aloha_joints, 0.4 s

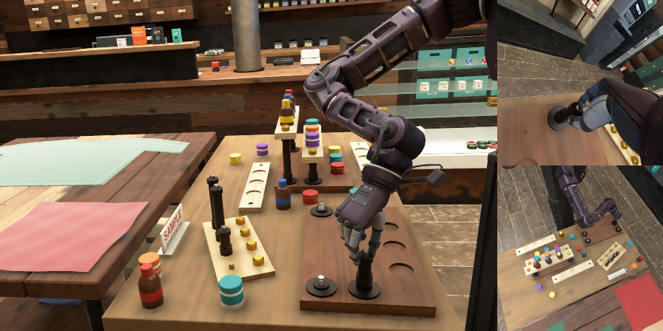R joints 52 36 -88 112 17 -77 84, 454 -62 92, -1 0 -100, 100 1 -1, 12, tips 15 23 105, 14 56 106, 6 38 53, -9 36 47, -19 35 42. Torso joints 775. Base. Camera 916 335 477, -50 -80 -34, -83 55 -7
[0.899, 0.627, -1.530, 1.950, 0.293, -1.339, 1.458, 0.14, 0.015, 0.023, 0.105, 0.014, 0.056, 0.106, 0.006, 0.038, 0.053, -0.009, 0.036, 0.047, -0.019, 0.035, 0.042, 0.775, 0.000, 0.000, 0.000]

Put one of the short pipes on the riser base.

[1.262, 0.472, -1.999, 1.917, 0.473, -1.427, 2.060, 0.00, 0.015, 0.041, 0.099, 0.016, 0.037, 0.099, 0.006, 0.038, 0.053, -0.009, 0.036, 0.047, -0.018, 0.035, 0.042, 0.775, 0.000, 0.000, 0.000]
